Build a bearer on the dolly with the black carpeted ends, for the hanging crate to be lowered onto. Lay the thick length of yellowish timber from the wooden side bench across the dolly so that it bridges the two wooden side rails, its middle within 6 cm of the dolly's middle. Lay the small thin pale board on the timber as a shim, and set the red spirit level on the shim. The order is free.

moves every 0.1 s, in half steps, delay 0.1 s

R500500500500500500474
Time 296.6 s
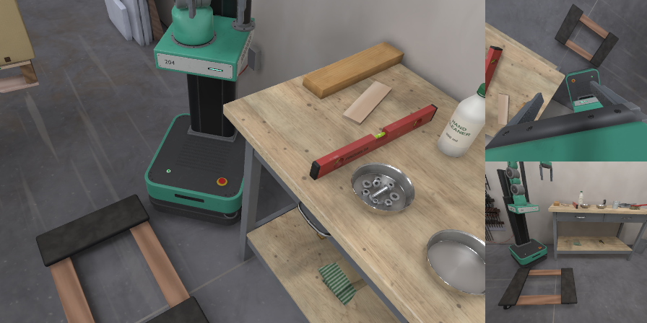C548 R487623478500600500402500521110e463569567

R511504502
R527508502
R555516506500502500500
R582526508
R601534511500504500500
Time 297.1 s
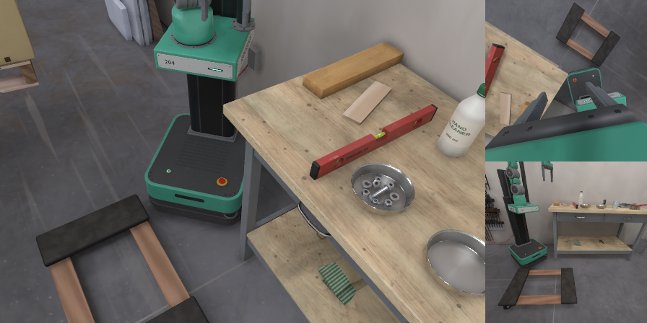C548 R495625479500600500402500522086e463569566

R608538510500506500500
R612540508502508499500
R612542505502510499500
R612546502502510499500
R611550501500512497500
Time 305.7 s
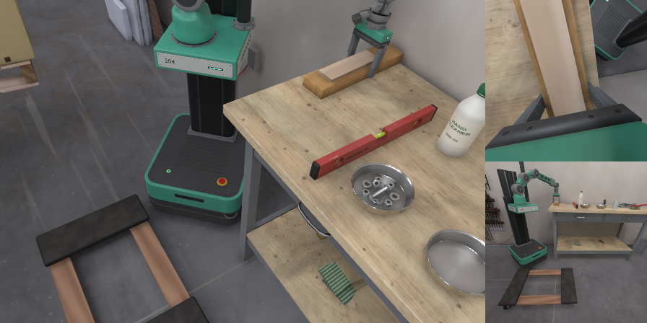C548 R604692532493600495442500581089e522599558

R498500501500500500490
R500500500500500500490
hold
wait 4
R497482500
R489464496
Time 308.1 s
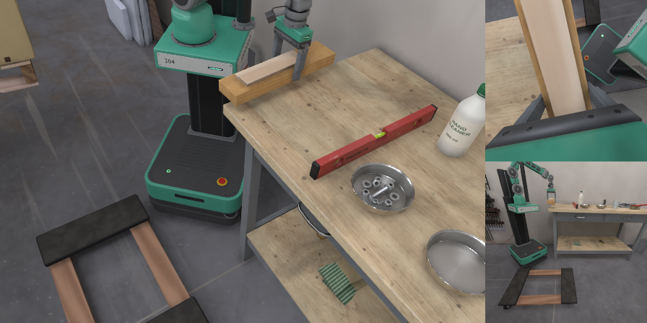C548 R535678505494600496441500581089e475572561

R386494456498500504500
R387492458
R386490456498498504500
R386490456
R386490456498498504500
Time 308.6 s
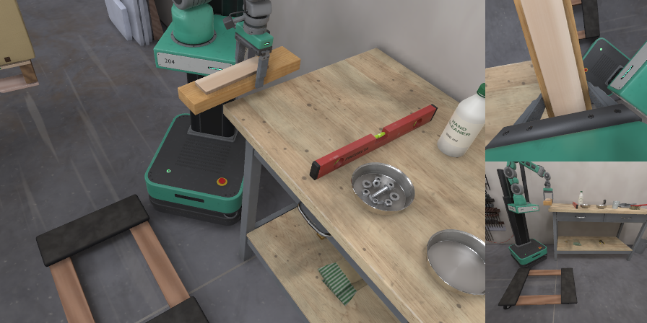C548 R507678494494600495440500580089e464571567

R383494458500498503500
R384496460500496503500
R383502461497496502500
R385506462497496502500
R385512464498496504500
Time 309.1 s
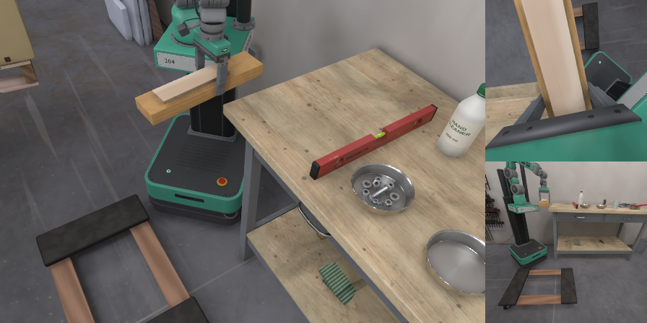C548 R479678485495600495437501578089e462570570

R385518462498496504500
R385528462
R391538462498498504500
R400554461
R413566458
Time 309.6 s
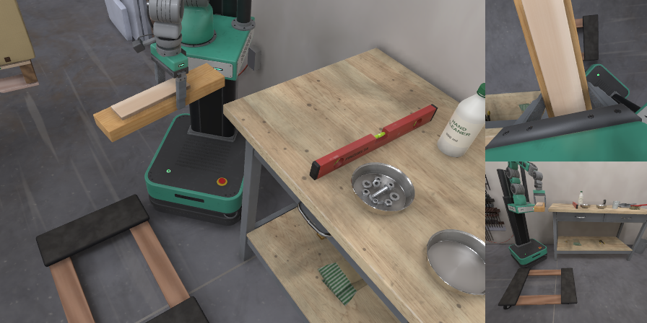C548 R451686476495600495434500575089e461571561

R425578457
R432588456497502502500
R439592456497504502500
R441594459
R442594456497506502500
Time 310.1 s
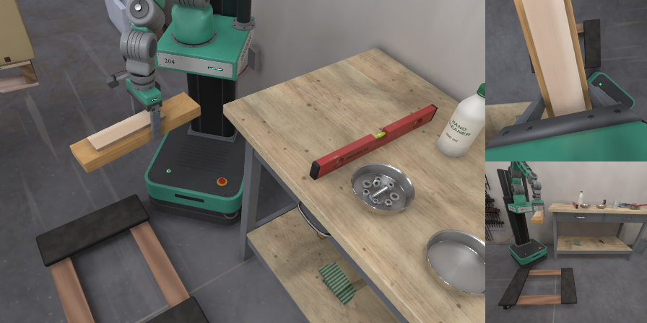C548 R434708466494600495435500576089e455579540

R442594456
R443592455497506502500
R442594456
R442594456500506503500
R441594455
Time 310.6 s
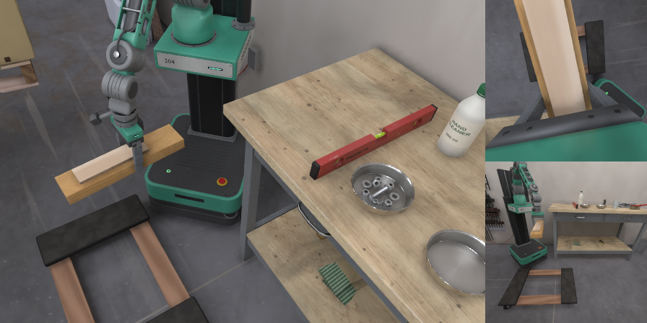C548 R420732455494600495438500578089e446595521

R441594455497506502500
R442594456
R442592456497506502500
R442594456
R440596458497506502500
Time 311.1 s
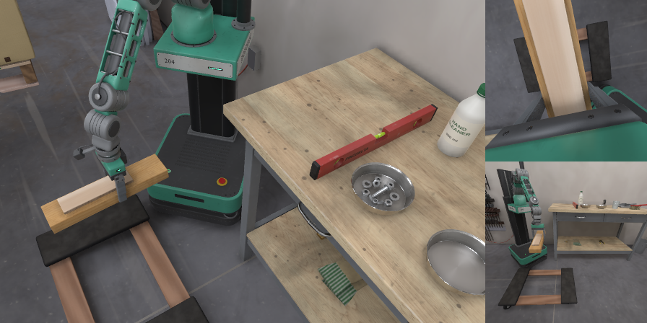C548 R406757445494600496442500581089e436618507

R442592456495506504500e471614469
R443590458
R447586460498504504500
R460566470
R473546478
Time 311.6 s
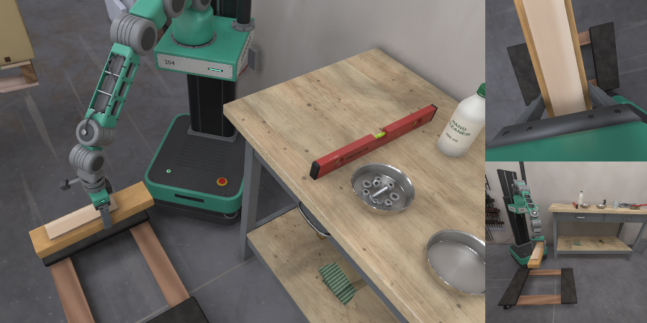C548 R393780435494600497445499583089e429649501

R486522488495500504500
hold
hold
hold
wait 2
R498494497
